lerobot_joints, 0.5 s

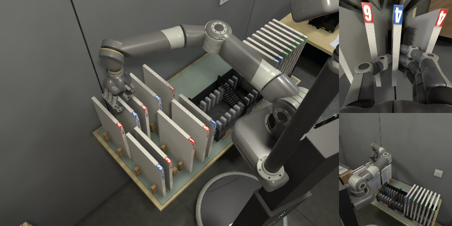R joints -10 79 89 74 -112 108 -57, 496 511 309, -2 6 -100, -30 95 6, 14, tips 0 -20 176, 30 18 178, 0 18 178, -30 17 178. Torso joints 978. Base. Camera -269 612 1261, 53 -23 -82, -42 -91 -2
{"j1.pos": -10.5, "j2.pos": 79.0, "j3.pos": 88.7, "j4.pos": 74.3, "j5.pos": -112.2, "j6.pos": 107.5, "j7.pos": -56.9, "grip.pos": 9, "thumb_x.pos": 0.0, "thumb_y.pos": -19.9, "thumb_z.pos": 175.7, "index_x.pos": 30.3, "index_y.pos": 18.2, "index_z.pos": 178.1, "middle_x.pos": 0.0, "middle_y.pos": 17.5, "middle_z.pos": 178.2, "ring_x.pos": -30.3, "ring_y.pos": 17.4, "ring_z.pos": 178.4, "t1.pos": 977.5, "forward.pos": 0.0, "left.pos": 0.0, "turn_left.pos": 0.0}

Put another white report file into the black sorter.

{"j1.pos": -10.4, "j2.pos": 79.0, "j3.pos": 88.8, "j4.pos": 74.4, "j5.pos": -112.1, "j6.pos": 107.5, "j7.pos": -56.8, "grip.pos": 0, "thumb_x.pos": 0.0, "thumb_y.pos": 1.8, "thumb_z.pos": 165.7, "index_x.pos": 30.3, "index_y.pos": 4.2, "index_z.pos": 173.1, "middle_x.pos": 0.0, "middle_y.pos": 4.2, "middle_z.pos": 173.1, "ring_x.pos": -30.3, "ring_y.pos": 3.8, "ring_z.pos": 173.5, "t1.pos": 977.5, "forward.pos": 0.0, "left.pos": 0.0, "turn_left.pos": 0.0}
